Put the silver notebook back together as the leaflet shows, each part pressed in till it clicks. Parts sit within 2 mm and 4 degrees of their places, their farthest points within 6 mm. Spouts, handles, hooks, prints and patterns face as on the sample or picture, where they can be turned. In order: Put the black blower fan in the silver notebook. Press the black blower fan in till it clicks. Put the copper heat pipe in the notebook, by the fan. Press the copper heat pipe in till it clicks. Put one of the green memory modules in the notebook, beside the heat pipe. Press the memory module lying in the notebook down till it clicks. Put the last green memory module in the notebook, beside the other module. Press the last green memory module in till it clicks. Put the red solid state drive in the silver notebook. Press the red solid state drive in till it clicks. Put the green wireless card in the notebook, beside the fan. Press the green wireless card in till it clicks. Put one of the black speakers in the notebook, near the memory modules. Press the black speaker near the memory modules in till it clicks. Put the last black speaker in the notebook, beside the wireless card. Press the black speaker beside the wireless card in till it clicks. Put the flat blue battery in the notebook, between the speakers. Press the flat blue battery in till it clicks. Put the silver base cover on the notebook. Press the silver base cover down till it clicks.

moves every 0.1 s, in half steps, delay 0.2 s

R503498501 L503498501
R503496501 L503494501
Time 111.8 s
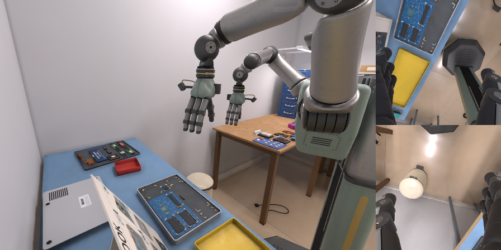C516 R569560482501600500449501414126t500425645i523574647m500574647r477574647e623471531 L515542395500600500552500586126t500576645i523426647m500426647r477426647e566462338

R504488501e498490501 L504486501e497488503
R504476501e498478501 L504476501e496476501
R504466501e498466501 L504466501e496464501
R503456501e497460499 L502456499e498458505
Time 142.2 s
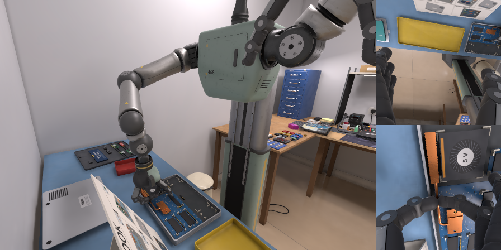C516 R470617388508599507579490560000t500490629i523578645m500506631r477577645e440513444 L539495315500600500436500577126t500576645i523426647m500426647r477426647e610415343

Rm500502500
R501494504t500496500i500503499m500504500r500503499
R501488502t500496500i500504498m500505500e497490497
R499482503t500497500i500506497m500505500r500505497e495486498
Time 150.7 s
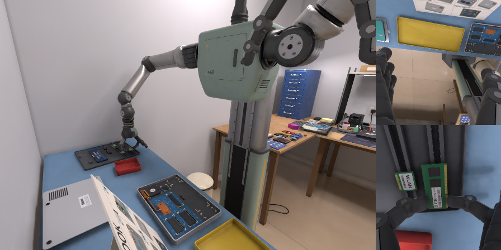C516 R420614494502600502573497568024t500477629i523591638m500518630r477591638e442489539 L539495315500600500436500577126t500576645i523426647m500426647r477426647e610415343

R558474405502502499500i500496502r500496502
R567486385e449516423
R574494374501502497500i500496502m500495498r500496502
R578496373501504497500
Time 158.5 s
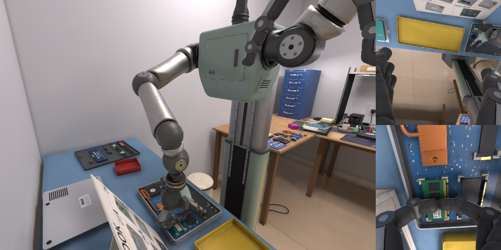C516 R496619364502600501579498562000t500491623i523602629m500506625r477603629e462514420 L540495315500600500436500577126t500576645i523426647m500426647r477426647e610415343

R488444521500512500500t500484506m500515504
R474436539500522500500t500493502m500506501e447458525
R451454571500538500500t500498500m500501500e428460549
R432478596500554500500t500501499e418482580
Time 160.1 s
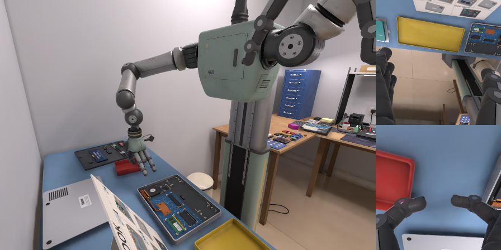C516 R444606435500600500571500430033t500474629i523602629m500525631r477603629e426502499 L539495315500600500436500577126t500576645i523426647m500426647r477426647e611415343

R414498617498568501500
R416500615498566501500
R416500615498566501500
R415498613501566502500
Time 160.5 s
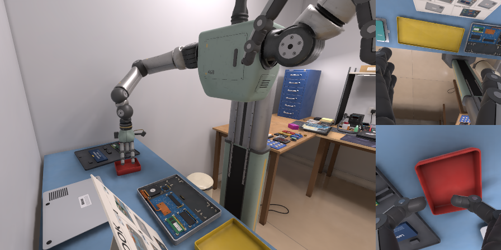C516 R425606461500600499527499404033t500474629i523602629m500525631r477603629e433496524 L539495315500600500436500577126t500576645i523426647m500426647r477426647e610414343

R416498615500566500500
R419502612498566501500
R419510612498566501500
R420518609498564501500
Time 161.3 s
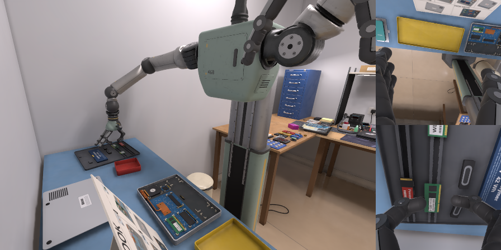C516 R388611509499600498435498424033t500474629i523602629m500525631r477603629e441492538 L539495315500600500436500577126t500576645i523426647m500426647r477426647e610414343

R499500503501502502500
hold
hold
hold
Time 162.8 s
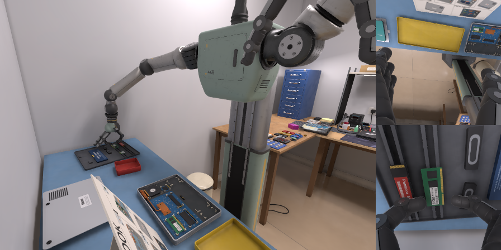C516 R385615513498600499427498432033t500474629i523602629m500525631r477603629e439494535 L539495315500600500436500577126t500576645i523426647m500426647r477426647e610415343

R510514499
R506512500
R504508499
R502504499
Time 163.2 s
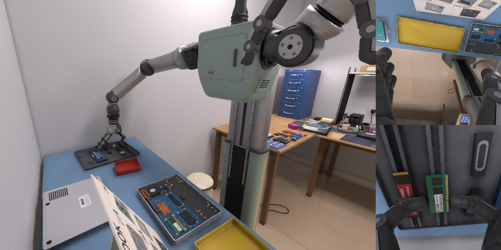C516 R387618513498600498427497432033t500474629i523602629m500525631r477603629e440495535 L539495315500600500436500577126t500576645i523426647m500426647r477426647e610415343

hold
hold
hold
Rt500502500m500496500
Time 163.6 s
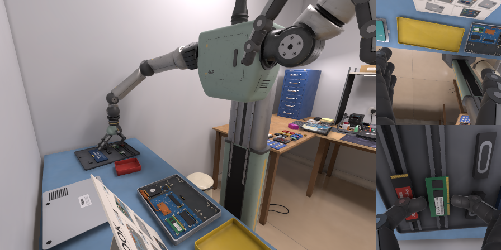C516 R387619513498600498427497432032t500475629i523602629m500525631r477603629e440495535 L539495315500600500436500577126t500576645i523426647m500426647r477426647e610415343

Rt500504500m500495500
Rm500495500
Rm500495500
Rt500503500m500495500
Rt500498500m500499499
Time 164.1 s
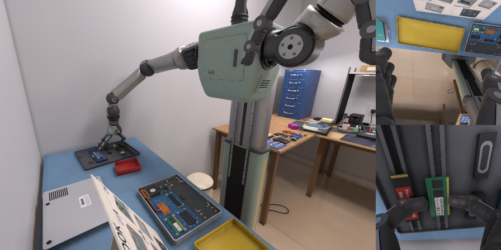C516 R387619513498600498427497432026t500477629i523602629m500521631r477603629e439495535 L539495315500600500436500577126t500576645i523426647m500426647r477426647e610415343

Rt500500499i500499501m500496498r500499501
Rt500501498i500494505m500495497r500495504
Rt500502499r500493506
R504494501t500503499i500494505m500494498r500493506
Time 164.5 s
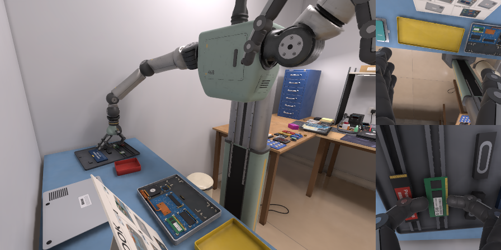C516 R387619513498600498427497432024t500477629i523602629m500519631r477603629e439496535 L539495315500600500436500577126t500576645i523426647m500426647r477426647e610415343

R504484501i500494505r500494505
R502470499t500504499i500493505r500494504
R506458494500496500500i500493505r500496503
R517450481500488500500i500496502
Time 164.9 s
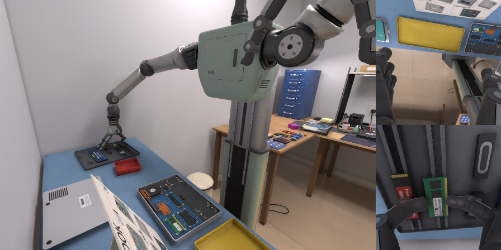C516 R387618513498600498427497432023t500477629i523596635m500518631r477596635e440495536 L539495315500600500436500577126t500576645i523426647m500426647r477426647e610415343

R538454457502474499500i500496502r500497502
R561466427502458499500i500497502r500499501
R579480406502444499500i500495503
R587488393502436499500i500495503r500499500
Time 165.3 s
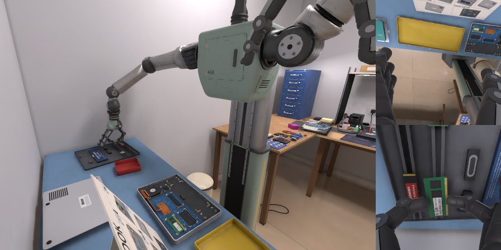C516 R391609509498600498434497425023t500477629i523589640m500518631r477591638e442490540 L539495315501600500437500577126t500576645i523426647m500426647r477426647e610415343

R592496389504432499500i500497501r500500499
R594500388503432497500i500498501r500499500e471516459
R596500387501432497500i500498501r500496502
R593498391501432497500r500493504
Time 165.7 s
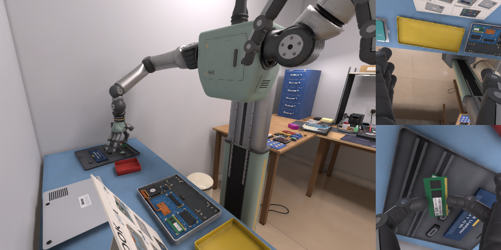C516 R409606487499600499475499403023t500477629i523584643m500518631r477589640e441491538 L539495315500600500436500577126t500576645i523426647m500426647r477426647e610415343

R595498392501432497500
R595498390501434497500
R594500388501432497500e462534393
R592500389499432496500e468530380
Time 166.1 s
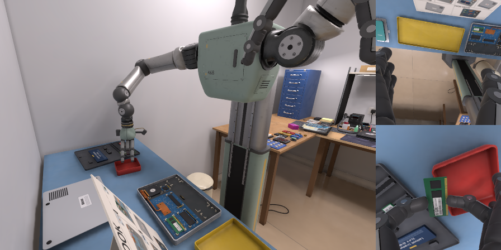C516 R429606462501600501527500404023t500477629i523582643m500518631r477584642e434496525 L539495315500600500437500577126t500576645i523426647m500426647r477426647e610415343

R592498389499432496500e476530373
R593498391499434498500e487532362
R595498390499434498500e498524350
R595498392499432496500e508504342
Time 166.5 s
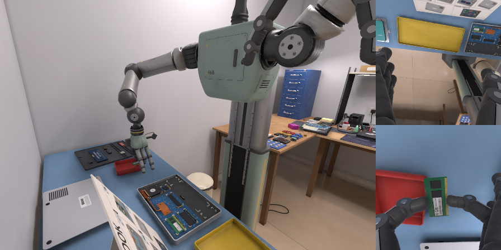C516 R449606438503600501571499430023t500477629i523582643m500518631r477583643e427503500 L539495315500600500436500577126t500576645i523426647m500426647r477426647e610415343

R593498391499432496500e522498340
R591498391499434498500e537488341
R593498393499432498500e551484346
R593498391499432496500e565490360
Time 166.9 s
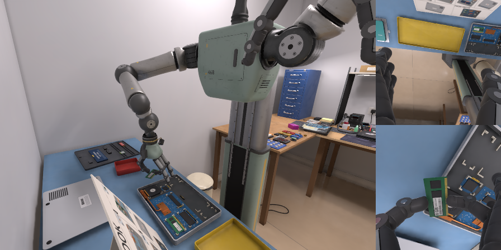C516 R470606413504600503597497475023t500477629i523582643m500518631r477583643e428506466 L539495315500600500437500577126t500576645i523426647m500426647r477426647e610415343

R593506391498434494500e575500378
R592514393496434495500
R582522407497440497500
R565530426497452497500
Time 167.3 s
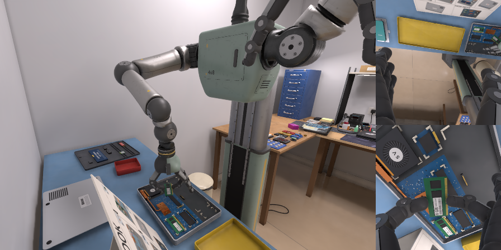C516 R490607389505600505596494526023t500477629i523582643m500518631r477583643e442504435 L540495315500600500437500577126t500576645i523426647m500426647r477426647e610415343

R542528451497468499500e557522463
R521518476497484499500e532518482
R507508495497494499500
hold
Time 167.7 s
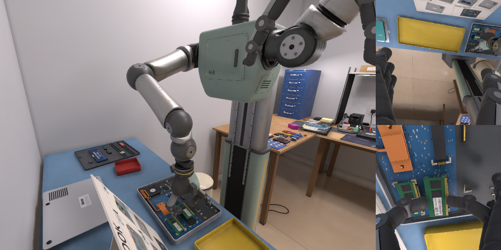C516 R504613372505600505580493559023t500477629i523582643m500518631r477583643e459507419 L540495314500600500436500577126t500576645i523426647m500426647r477426647e610415343

R499498503
hold
hold
hold
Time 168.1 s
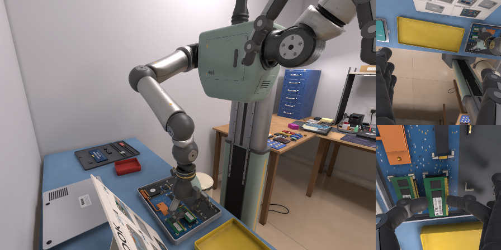C516 R505614371506600505579493561023t500477629i523582643m500518631r477583643e460508418 L539495315500600500437500577126t500576645i523426647m500426647r477426647e610415343

hold
R498498505
R498498507
hold
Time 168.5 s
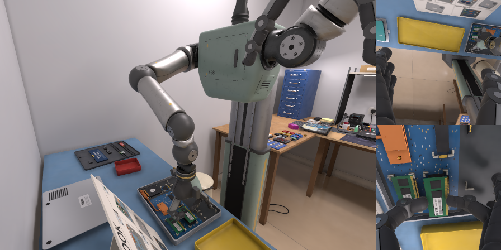C516 R505614371506600505579493561023t500477629i523582643m500518631r477583643e460508418 L540495315500600501436500577126t500576645i523426647m500426647r477426647e610415343

hold
hold
R501502502
R503504501
R503506501
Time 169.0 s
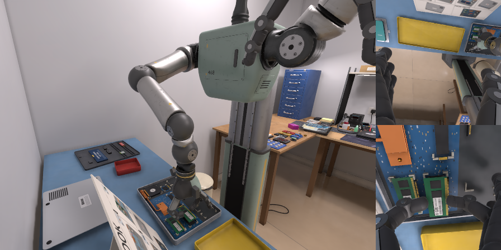C516 R505614371506600504579493561023t500477629i523582643m500518631r477583643e460508419 L539495315500600500437500577126t500576645i523426647m500426647r477426647e610415343

R503508501
R503510503
R501510504
R501506504
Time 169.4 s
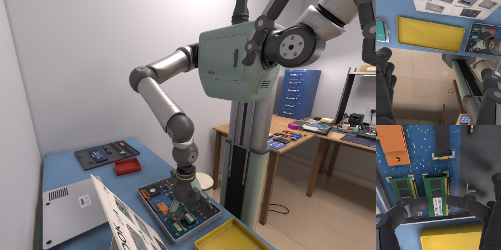C516 R505616371506600505579493561023t500477629i523582643m500518631r477583643e461509418 L539495315500600500436500577126t500576645i523426647m500426647r477426647e610415343

R501502502
R501500502
hold
hold
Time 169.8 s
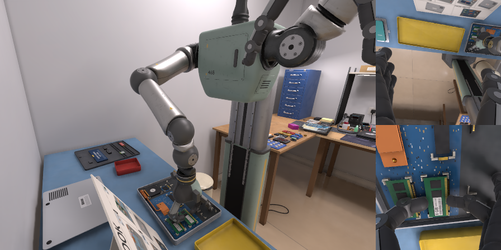C516 R506618371506600505579493561023t500477629i523582643m500518631r477583643e462510418 L539495315500600500436500577126t500576645i523426647m500426647r477426647e610415343

Rt500502499m500497499
R501500502t500500501m500499500
Rt500499500m500501500
hold
R501494504t500498500m500502500
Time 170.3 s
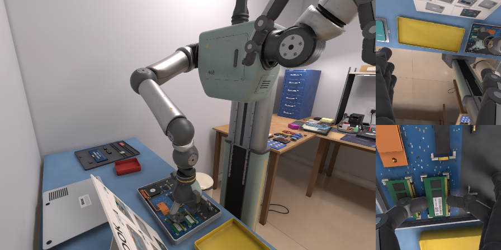C516 R506618371506600505579493561023t500477629i523582643m500518631r477583643e462510418 L539495315500600500436500577126t500576645i523426647m500426647r477426647e610415343

R499488504t500498500m500502500
R499482503i500505497m500504500r500505497
R501482502i500512492r500512493
R501488502t500501500i500513492r500515490
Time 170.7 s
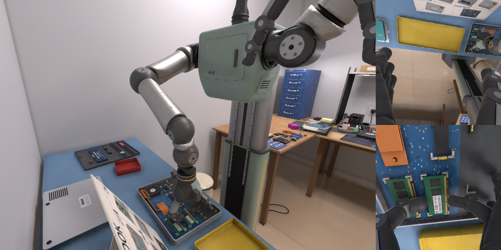C516 R506616371506600504579493561027t500476629i523582643m500520631r477583643e461510418 L540495315500600501436500577126t500576645i523426647m500426647r477426647e610415343

Ri500513491m500501499r500513491
Rt500501500i500509493r500509493
Ri500507494r500506495
Rt500502500i500505496m500498500
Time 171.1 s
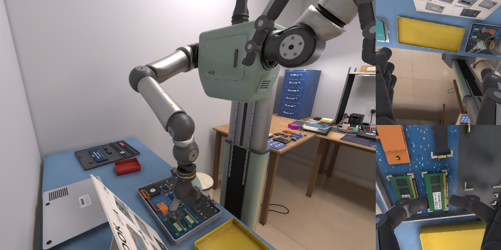C516 R506614371506600505579493561029t500476629i523596634m500523631r477598633e460508418 L539495315500600500436500577126t500576645i523426647m500426647r477426647e610415343

Rt500505500m500495500
R501500504r500501499
Rm500495500
R501502504t500503500m500495500
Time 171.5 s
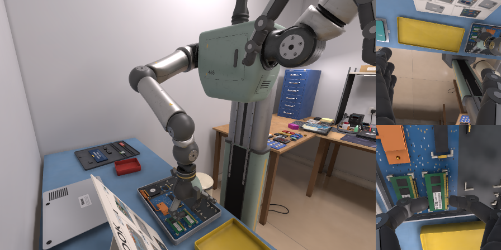C516 R506615371506600505579493561024t500478629i523602629m500520630r477602630e460508418 L539495315500600500436500577126t500576645i523426647m500426647r477426647e610415343

R501502504m500495500
R501502504t500503500m500495500
R499502504499500503500t500503500m500495500
R499502504t500504500m500495500
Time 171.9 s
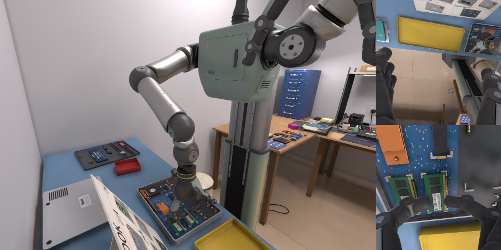C516 R506615371506600505579493561015t500481629i523602629m500515630r477602629e461509418 L539495315500600500437500577126t500576645i523426647m500426647r477426647e610415343

R501502504t500504499m500495500
R501504504t500504499m500495500
R501508504t500504499m500495500
R501514504t500504500m500496500
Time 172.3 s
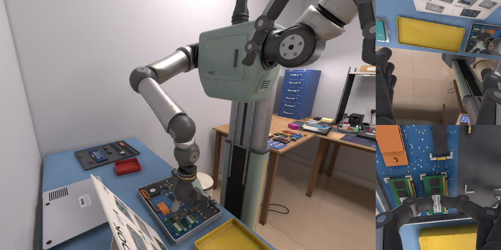C516 R506616372505600504579494561006t500485629i523602629m500509631r477602629e461509418 L539495315500600500436500577126t500576645i523426647m500426647r477426647e610415343

R499520503t500504500m500497500
R499526504t500503501
R502534506t500503502
R502538506
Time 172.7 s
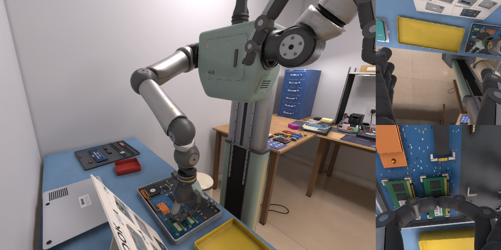C516 R506618371505600504579494561000t500489627i523602629m500505629r477602629e462510418 L540495315500600500437500577126t500576645i523426647m500426647r477426647e610415343

R503536508t500501503
hold
Rm500499503
R503534508m500499504
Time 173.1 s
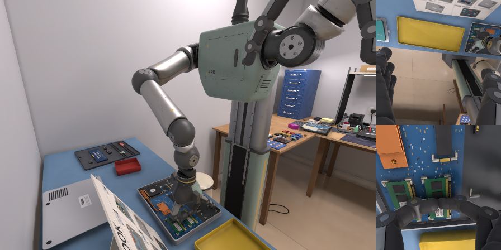C516 R505619371504600503579495561000t500491625i523602629m500506627r477602629e462511418 L540495315500600500437500577126t500576645i523426647m500426647r477426647e610415343

R503532508t500493505m500507504
R505526507t500488507m500512506
R505516507t500482507m500518506
R503492508t500479509m500521508
R499466509t500478510m500522508
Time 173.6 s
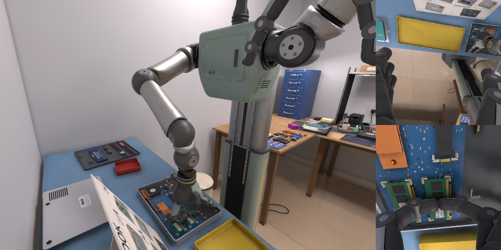C516 R505619371504600503579495561000t500491623i523602629m500507625r477602629e462511418 L540495315500600500436500577126t500576645i523426647m500426647r477426647e610415343

R487446522t500482507
R474438541t500498501m500498500
R451454572t500506498m500492498
R433476598500498500500t500508497e418474574
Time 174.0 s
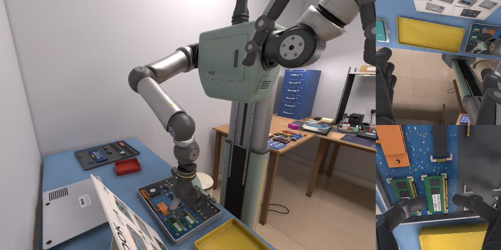C516 R505613373504600504579494561039t500471632i523602629m500528633r477602629e458508420 L540495314500600501436500577126t500576645i523426647m500426647r477426647e610415343

R421492611t500506498e417476589
R417498614500498500500
R416500617500498500500
R416500617500498500500
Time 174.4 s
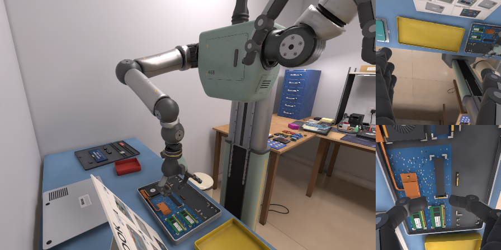C516 R491607392504600503578495562027t500476629i523602629m500521631r477602629e441502435 L539495315500600500437500577126t500576645i523426647m500426647r477426647e610414343

R416498617500498500500
R415500619501498502500
R418500616501498502500e473472633
R414500617500498500500e484466641
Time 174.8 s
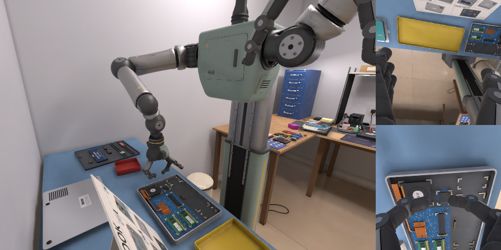C516 R472606417504600503577495563025t500478629i523602629m500521631r477602629e427498463 L539495315500600501436500577126t500576645i523426647m500426647r477426647e611415343

R416500617500498500500
R416500617501498502500
R416500617501498502500e530490644
R416498617
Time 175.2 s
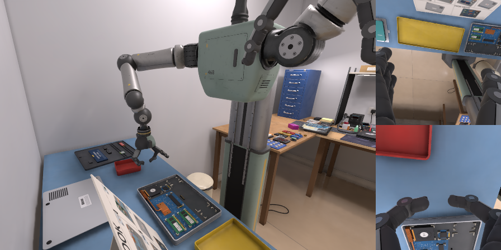C516 R454606442504600503576495564025t500478629i523602629m500521631r477602629e423492494 L539495315500600501436500577126t500576645i523426647m500426647r477426647e610415343

R417500619500498500500
R416500615499496503500
R416500617
R418498616501498502500
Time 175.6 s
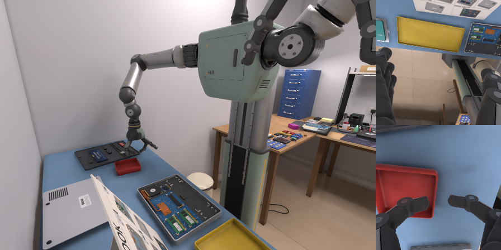C516 R435607468504600502576496565025t500478629i523602629m500521631r477602629e432489524 L539495315500600500436500577126t500576645i523426647m500426647r477426647e610415343

R418498616
R416500617501498502500
R417510614501496502500
R423520606
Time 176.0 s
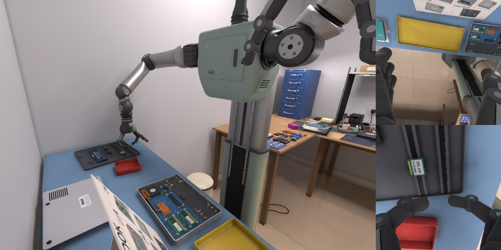C516 R417607493503600502575497567025t500478629i523602629m500521631r477602629e443486541 L539495315500600500436500577126t500576645i523426647m500426647r477426647e610415343

R435528591
R450532569501498502500
R474522539
R493510515
